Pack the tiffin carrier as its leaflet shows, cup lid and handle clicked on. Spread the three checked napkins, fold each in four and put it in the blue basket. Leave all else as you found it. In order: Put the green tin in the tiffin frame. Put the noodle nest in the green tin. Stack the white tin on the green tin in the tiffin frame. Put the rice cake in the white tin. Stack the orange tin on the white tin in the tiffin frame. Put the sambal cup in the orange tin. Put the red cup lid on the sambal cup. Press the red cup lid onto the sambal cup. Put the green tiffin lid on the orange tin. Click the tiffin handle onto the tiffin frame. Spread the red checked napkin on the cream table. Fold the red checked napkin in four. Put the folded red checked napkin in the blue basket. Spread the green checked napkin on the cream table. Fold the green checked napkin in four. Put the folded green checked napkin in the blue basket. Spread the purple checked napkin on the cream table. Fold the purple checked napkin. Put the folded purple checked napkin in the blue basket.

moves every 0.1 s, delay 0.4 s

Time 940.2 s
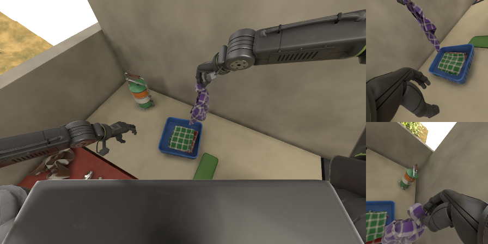C560 R514588346500600500444500583001t515534603i519547605m505547604r491536547l482535543e591521295 L430634309500600500436500424045t512490605i520432606m505432605r492466555l482468550e364554249 E500560

B502512575
B502512578
B502512579
B502512577
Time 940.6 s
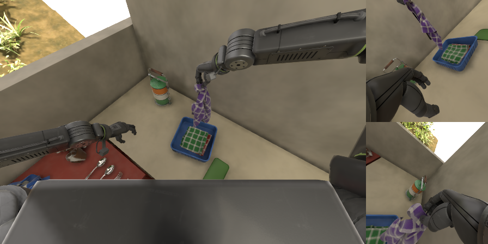C560 R514588345500600500444500583001t515534603i520547605m505547604r491536547l482535543e593521295 L431635309500600500436500424045t512490605i520432606m505432605r492466555l482468550e366554249 E500560

B502512574
B502510569
B502509562
B502508552
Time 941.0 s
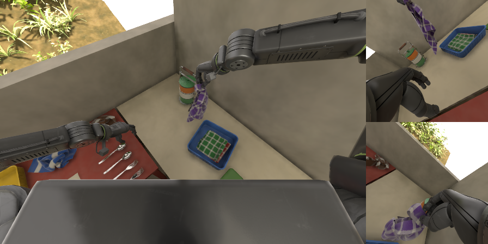C560 R514588345500600500444500583001t515534603i520547605m505547604r491536547l482535543e593521295 L431635309500600500436500424045t512490605i520432606m505432605r492466555l482468550e366554248 E500560

B501507542
B501505530
B501503518
hold
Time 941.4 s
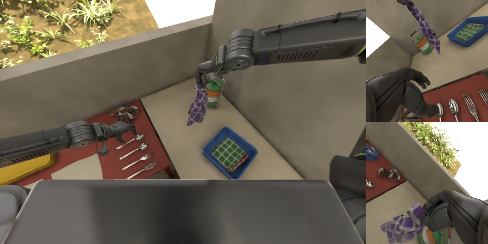C560 R515588345500600500444500583001t515534603i520547605m505547604r491536547l482535543e593521295 L431635309500600500436500424045t512490605i520432606m505432605r492466555l482468550e366554249 E500560

hold
hold
hold
hold
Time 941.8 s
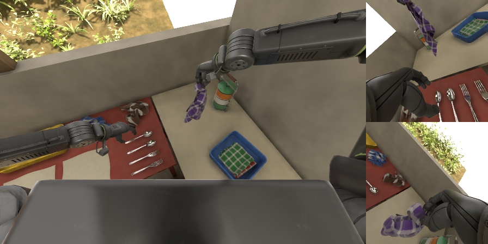C560 R515588346500600500444500583001t515534603i520547605m505547604r491536547l482535543e593521295 L431635309500600500436500424045t512490605i520432606m505432605r492466555l482468550e367554249 E500560

hold
hold
hold
hold
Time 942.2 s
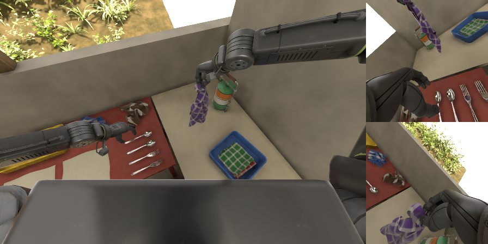C560 R514588346500600500444500583001t515534603i520547605m505547604r491536547l482535543e592521295 L431635309500600500436500424045t512490605i520432606m505432605r492466555l482468550e366554249 E500560

hold
hold
hold
hold
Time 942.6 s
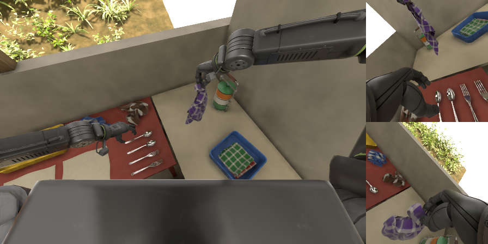C560 R514588346500600500444500583001t515534603i520547605m505547604r491536547l482535543e593521295 L431635309500600500436500424045t512490605i520432606m505432605r492466555l482468550e366554249 E500560

hold
hold
hold
hold
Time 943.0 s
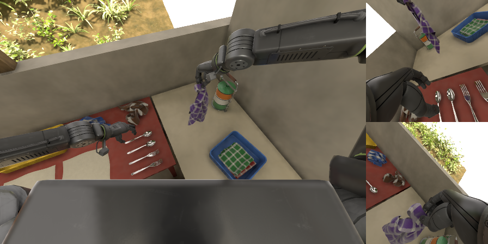C560 R514588346500600500444500583001t515534603i520547605m505547604r491536547l482535543e593521295 L431635309500600500436500424045t512490605i520432606m505432605r492466555l482468550e366554249 E500560

hold
hold
hold
hold
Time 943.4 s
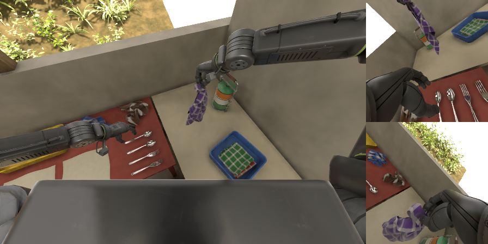C560 R514588346500600500444500583001t515534603i520547605m505547604r491536547l482535543e593521295 L431635309500600500436500424045t512490605i520432606m505432605r492466555l482468550e366554249 E500560

hold
hold
hold
hold
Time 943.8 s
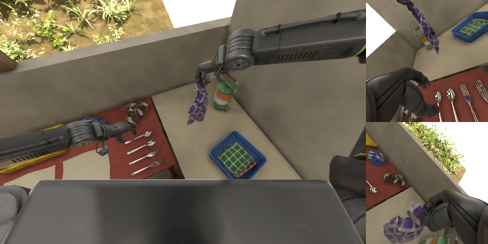C560 R514588346500600500444500583001t515534603i520547605m505547604r491536547l482535543e593521295 L431635309500600500436500424045t512490605i520432606m505432605r492466555l482468550e366554249 E500560

hold
hold
hold
hold
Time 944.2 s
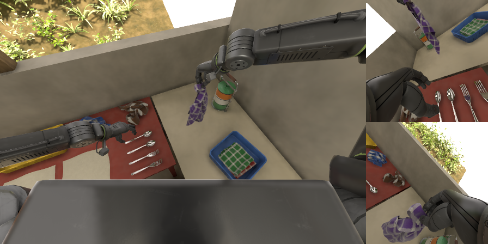C560 R514588346500600500444500583001t515534603i520547605m505547604r491536547l482535543e593521295 L431635309500600500436500424045t512490605i520432606m505432605r492466555l482468550e366554249 E500560

hold
hold
hold
hold
